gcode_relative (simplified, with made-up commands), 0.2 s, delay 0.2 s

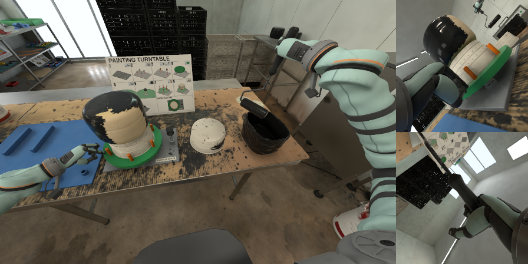R 540 -359 1260, 87 -49 2, 48 87 14, 9, tips 13 12 105, 16 34 55, 5 33 54. L 494 286 918, 45 -54 -71, -46 54 -71, 0, tips 18 -37 67, 14 -40 104, 5 -36 62. Base. Head -11 40. Camera 141 -17 1362, 66 -14 -74, -19 -98 2

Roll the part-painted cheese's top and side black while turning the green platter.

T1 G91 G1 X9.7 Y79.9 Z22.3 A-1.4 B-1.8 C10.0 S12.2
T2 M100 (index) 0.2 -1.1 -0.4
